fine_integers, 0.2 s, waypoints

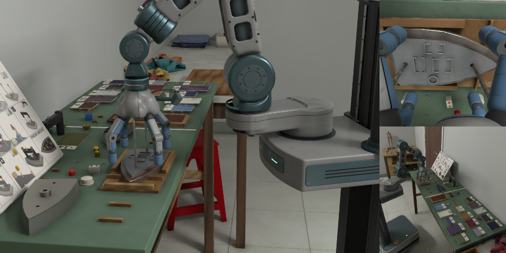R 491 -14 56, 0 -1 -100, 89 45 0, 138, tips 0 -79 158, 79 0 158, 0 78 157, -79 0 158. Base. Camera 581 1165 493, -17 -94 -31, -98 19 -2
49121,-1443,5647,16429,26708,-42,13780,0,-7860,15755,7871,0,15777,0,7821,15742,-7891,0,15788,0,0,0

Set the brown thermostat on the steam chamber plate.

49124,-1437,7339,16496,26784,-83,11604,0,-6660,15755,6771,0,15777,0,6621,15742,-6791,0,15788,-1,0,-1
